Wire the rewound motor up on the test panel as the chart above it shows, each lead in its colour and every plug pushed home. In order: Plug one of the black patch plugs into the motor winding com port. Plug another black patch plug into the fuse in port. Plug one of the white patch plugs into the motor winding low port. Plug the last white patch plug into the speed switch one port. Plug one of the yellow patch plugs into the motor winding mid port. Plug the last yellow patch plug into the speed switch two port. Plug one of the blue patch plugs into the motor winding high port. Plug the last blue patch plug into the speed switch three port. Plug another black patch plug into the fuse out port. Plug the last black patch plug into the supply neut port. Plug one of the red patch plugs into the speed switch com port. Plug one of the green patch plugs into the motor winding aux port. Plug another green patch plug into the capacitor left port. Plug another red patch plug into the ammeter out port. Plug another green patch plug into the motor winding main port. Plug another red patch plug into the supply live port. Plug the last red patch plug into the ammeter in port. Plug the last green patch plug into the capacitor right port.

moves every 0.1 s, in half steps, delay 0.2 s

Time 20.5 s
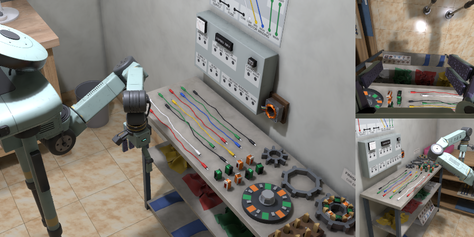C538 R467761518500600500441500581120e453727603

hold
B505500498
B518501495
B534501490
B549501486
B556501483
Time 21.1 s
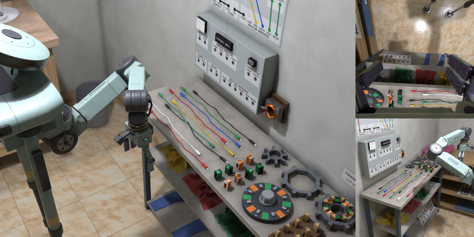C538 R470761519500600500442500581120e456727604

B555501483
B545501486
B531501491
hold
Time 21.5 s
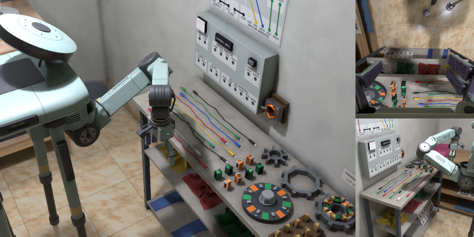C538 R488761527500600500446500584120e476727612

hold
hold
hold
hold
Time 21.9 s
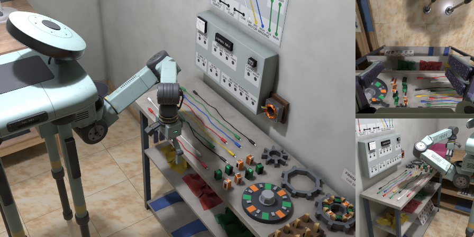C538 R492761529500600500446500584120e484727615

hold
hold
R500496500
R500484500e500482500
R500466500e500464500
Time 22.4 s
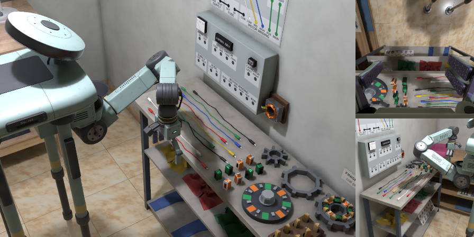C538 R492761528500600500446500584120e484727614

R500450500e500452500
R500446500e500452498
R500448500e500452498
R500456500e500454500
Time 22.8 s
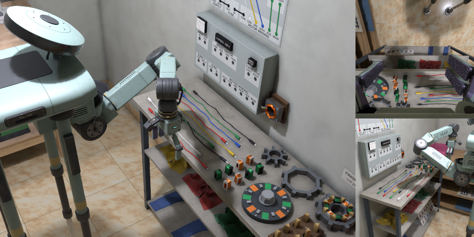C538 R492755529500600500446500584120e484721614

R500470500e500462502
hold
hold
hold
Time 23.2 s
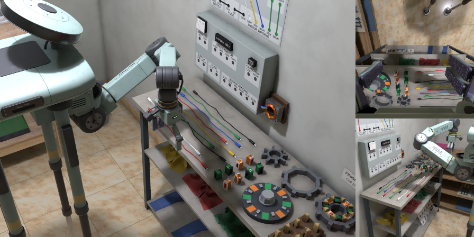C538 R492746529500600500446500584120e484712614

hold
hold
hold
R498500498498500500500
R493502495496498503500
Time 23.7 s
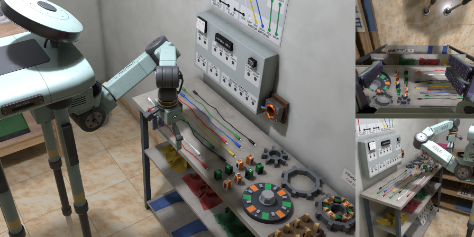C538 R492746529500600500446500584120e484712614

R488504490493494507500e499502504
R483506482489490510500e497500507
R478504477486488514500e496502511
R473504472480486517500e494506513
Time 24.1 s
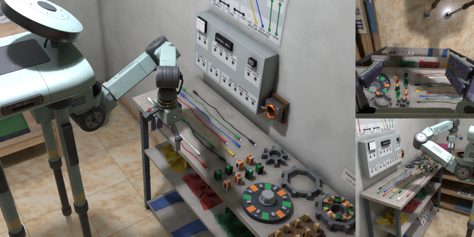C538 R490746527497600497444501583120e484712615

R468502466477482522500e493508517
R462500461476478526500e491508520
R457494458474474530500e491510522
R456486454471470535500e490514524
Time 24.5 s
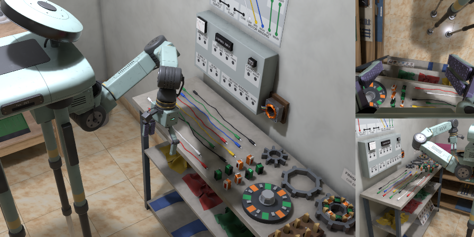C538 R484747521486597482435504576120e482713617

R457476448470466539500e486510526
R459466444467460546500e484512527
R465456443468456552500e483516533
R473444445467454558500e483518533
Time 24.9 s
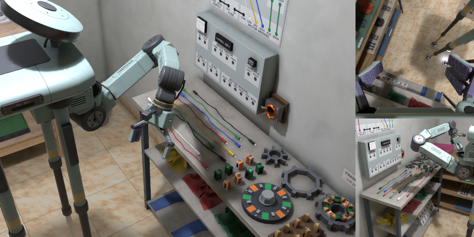C538 R475744511469586459419499559120e480714622

R483432446465448564500e479518534
R500422449468446568500e477518536
R517414455469444574500e477520534
R537410464468442580500e475522536
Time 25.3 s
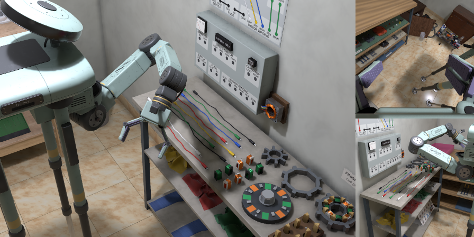C538 R471732499459558429409473531120e476717628

R561410476467440584500e472524539
R584416491467438588500e470524539
R604426506468436594500e469524537
R623440525467434600500e465524538
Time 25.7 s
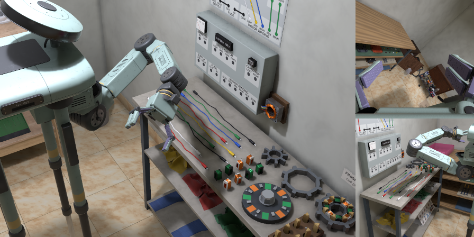C538 R480714493472519406429430507120e471720634

R634462544465436601500e465524536
R633484558465440601500
R613504559468450594500
R597520562472456591500e475518522
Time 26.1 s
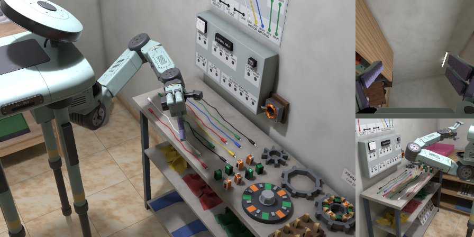C538 R504703499514491401489401508120e464723642

R585540566476458591500e477518520
R576562569479460588500e477520520
R562582571482460590500e475518520
R542598572488462589500e475518518
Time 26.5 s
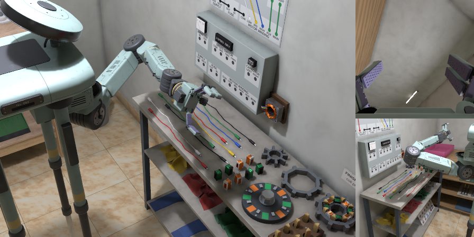C538 R524709512550494414545416532120e459727646

R531612582490456593500e473514518
R530608599489448587500e468506517
R530594617490438578500e470500513
R526580628492432568500e473496510
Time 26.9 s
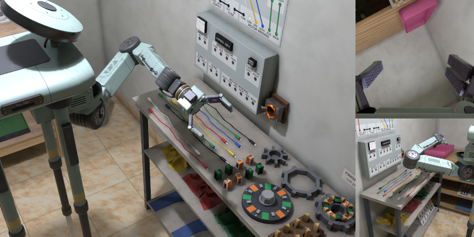C538 R532729528568524430572460557120e453732650

R512568628493432560500e473494510
R497560626495432556500e473490510
R483556624494432552500e475492508
R474548615495434545500e477492508
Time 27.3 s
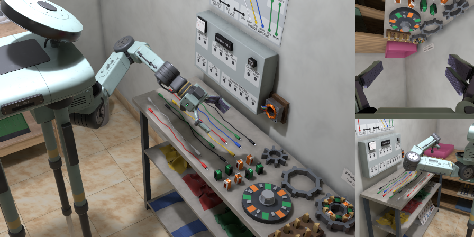C538 R536745553574555461548496587120e447733653

R465542611496436539500e477494506
R459534600499442535500e481494505
R454528592501446532500e483494505
R452522582500448528500e484492502
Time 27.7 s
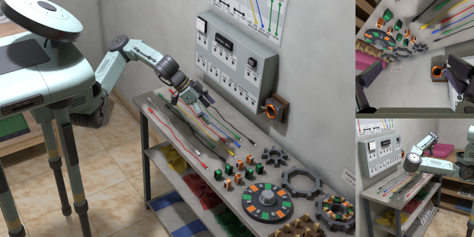C538 R529755576565575490505509599120e442733655

R455516572501454522500e486494500
R457512561503460520500e488496502
R460508553503464518500e490494502
R466504544504470514500e494496501
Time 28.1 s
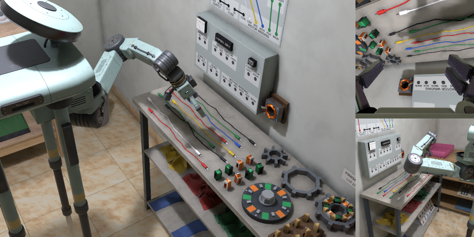C538 R519760593550586510469507595120e437733656

R471502537504476512500e494496501
R478502528503482508500e496496499
R485500519503486506500e498498500
R491500509e500500500
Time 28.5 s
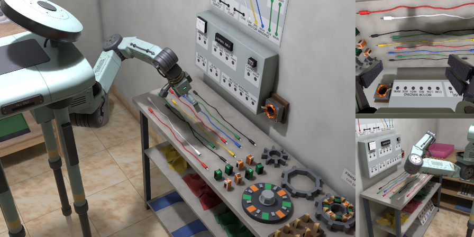C538 R512761601538590520451502587120e435732657

Re500500500
hold
hold
hold
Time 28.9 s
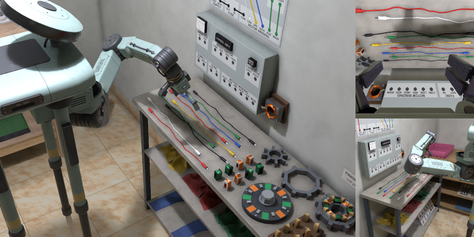C538 R511761603536591522447500585120e435732657

R510504498502506502460e502490498
R520512497505512505460e505476493
R536520494507522509460e515472490
R547528493510532511460e529488489
R561536490512542514460e550504486
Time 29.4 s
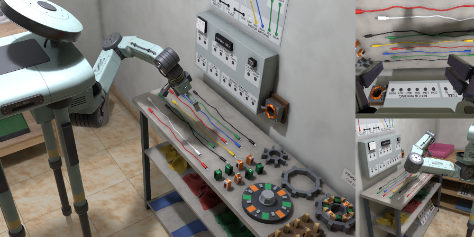C538 R513762603535591523450498587117e435730656

R571542491515548516460e560514484
R577544488515550516460e564516482
R577544488515552516460e563514478
R579544488512554514465
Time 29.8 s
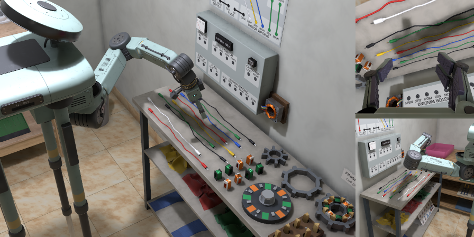C538 R524769601532592521477486596085e444729653

R579546490512554514500
R579546490512554514500
R579544490512554514500
R579544488512554514500e559516464
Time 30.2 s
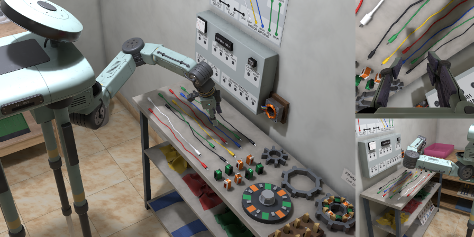C538 R540778599528594518515477596048e457733649

R577546488512554512500
R575544490510552513500e559534460
R576542492510552513500e554532459
R570532495507544509500
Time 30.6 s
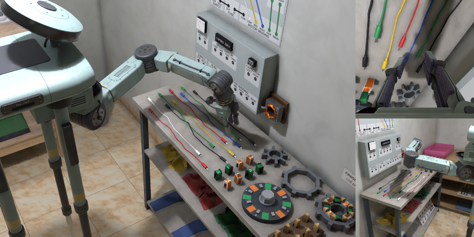C538 R558788597524596516556473578040e473739640

R559520499507534505500
R543512501505524503500
R529510502502516502500
R514508500502508500500
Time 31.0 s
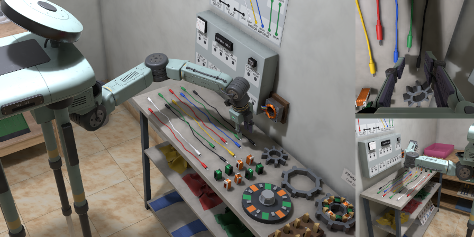C538 R572794596521597515577474558040e481742632

hold
R500500500500500500500
hold
hold
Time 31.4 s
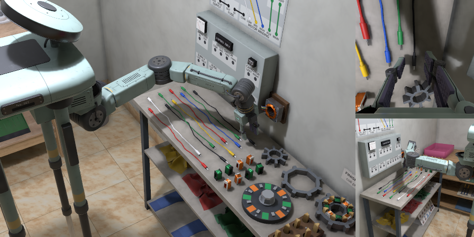C538 R574796596522597515581474553040e482743631

R502514502500502500479
R505528503
R507536505
R507532503
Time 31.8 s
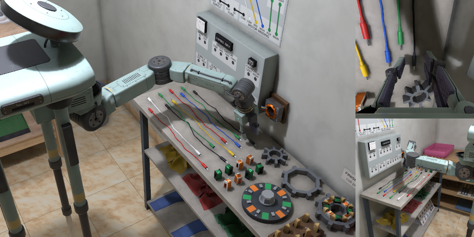C538 R574797596521597514581474553039e482744631

R506526501
R504518501
R502510502
hold
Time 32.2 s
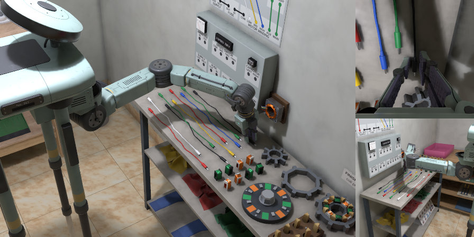C538 R576803597521597514581475553019e483747631

hold
R502506502500500500481
hold
hold
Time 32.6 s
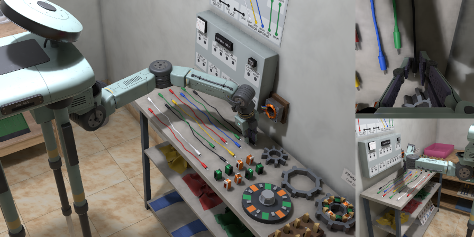C538 R576803597521597514581475553019e483748631

hold
hold
hold
hold
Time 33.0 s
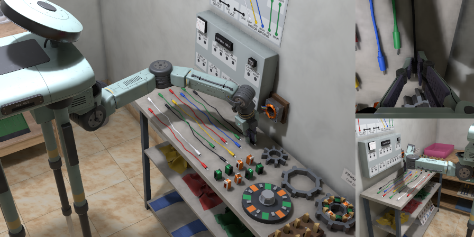C538 R576804597521597514581475553011e483748631

hold
R496490501500498500500e496486503
R492476499500494498500
R485464504495482497500
R478464512491470497500
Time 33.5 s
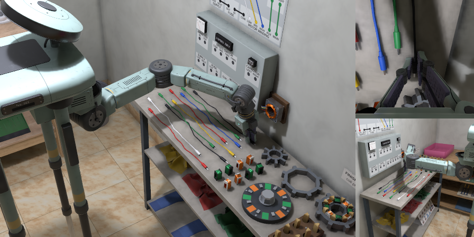C538 R576803597522597514581474553010e483747631

R471464525490460498500
R466462532488454498500
R460458545488448498500e463480532
R455460552488448498500
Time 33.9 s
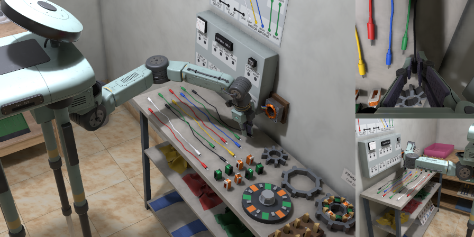C538 R571795600521597513566476571010e479744634

R452460556488450498500
R450460558488450500500
R452462558488452500500e452484532
R451462560490450500500
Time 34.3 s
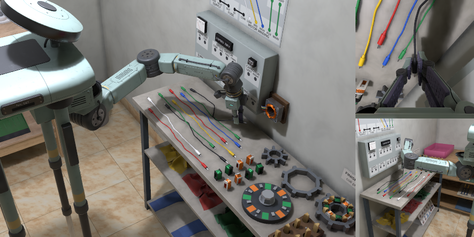C538 R560786612518598511531483594010e468741643

R449460561490448500500
R449460561490450500500
R451460562490450500500e451484524
R453462562490450502500e454482519
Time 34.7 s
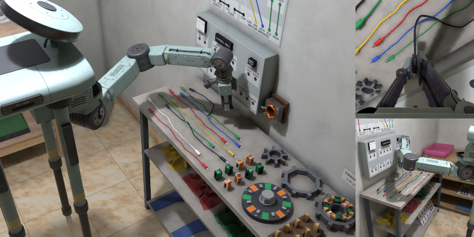C538 R551779623516598510500490599010e460738648

R455462562490450502500e454482517
R457464559490452502500e458486515
R466468552492458501500e471484509
R479476544496468501500
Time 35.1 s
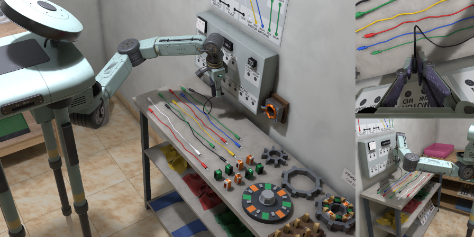C538 R541771635513599508466497594010e451735652

R497486533498480500500
R508492525498488500500
R508496513
hold
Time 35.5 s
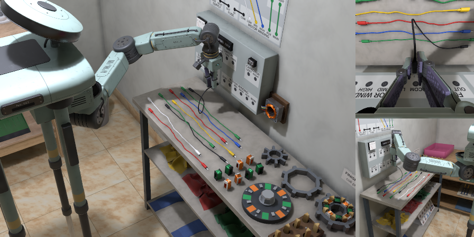C538 R538766644511599507447500585010e446733654

hold
hold
R511502504
R519502507500498500500
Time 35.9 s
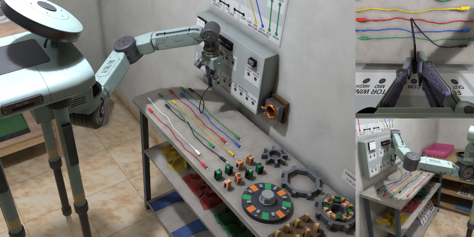C538 R539766645511599506446500584010e447733653

R522502509
R518502509502498500500
R513498508505500495500
R511494506508500489500
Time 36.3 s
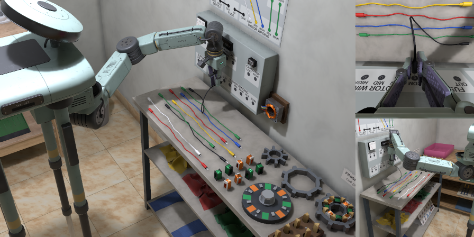C538 R542766647510599507445500584010e450733652

R511494506511500482500
R513496508511500480500e471498511
R518498509508502485500
R525500514504502489500
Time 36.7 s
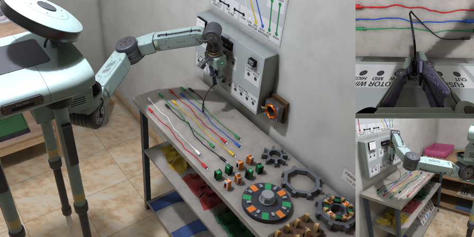C538 R544766648517598512445499583011e449733653

R520500511503500493500
hold
R504502501
R497502496
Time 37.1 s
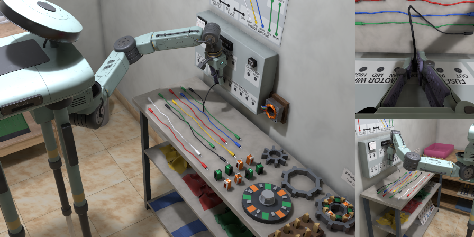C538 R545765649521597514445500584011e447733653

R495502497
R495500497
hold
hold
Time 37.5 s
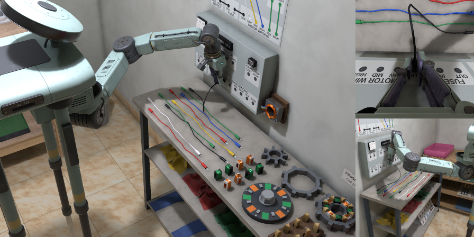C538 R545766649523596515445500584011e446733654

R497500496500500500510
R497500496500500500507
hold
R498500500
R498492500500500500505
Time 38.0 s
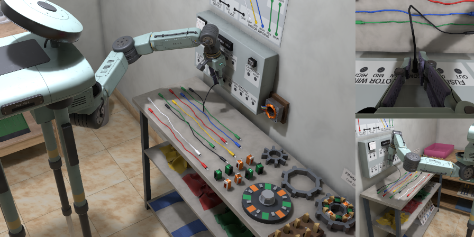C538 R545766648524596515445500584018e445733654

R493478497
R488466500498494498500
R479460507493480495500
R471466521491466491517e469486507
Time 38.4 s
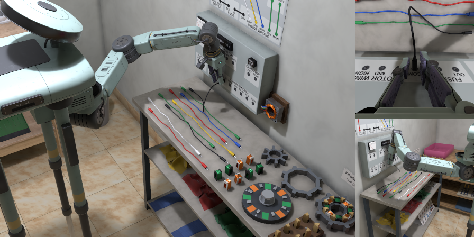C538 R544762648524596515444501583023e445732654

R467478534488456490500e461492510
R464494544487450492500e461502512
R467512548485448494500e463510512
R469528549485448494500
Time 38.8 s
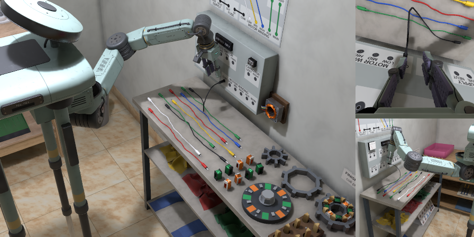C538 R538757653526595515426510567037e439730655

R469542549485448496500
R469552545485448496500
R469560545485446496500
R468562543487448496500e469530511
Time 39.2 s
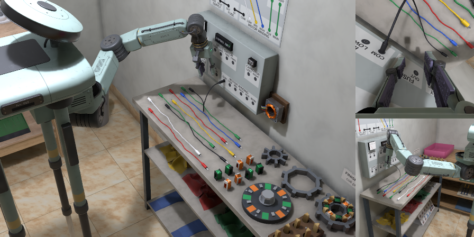C538 R531765664523596513406519529040e431736658

R469562545488448498500e471528509
R469560545490448498500e471526507
R471562545490446498500
R472560543490448498500
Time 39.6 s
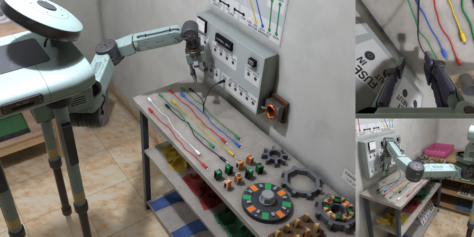C538 R524777673521597513403522491040e424742660

R475558544490448498500
R478554542490454498500
R483546535493462497500
R486536526496472499500e490516504
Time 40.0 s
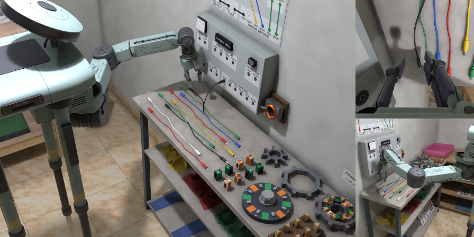C538 R519788681518598513411522459040e421747661

R492526515498482500500e494506503
R495516509498490500500
R499508504
hold
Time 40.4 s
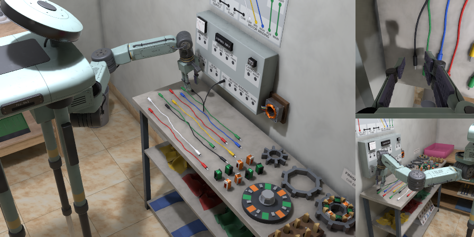C538 R517795686516598513421521443040e419752661

hold
hold
R502512502500498500479
R503526504
R505536503
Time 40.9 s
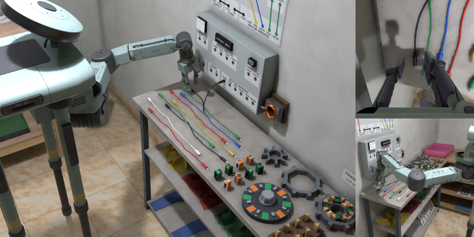C538 R517796686517598512421521442040e419752661

R505534503
R505524503
R504518501
R502510500
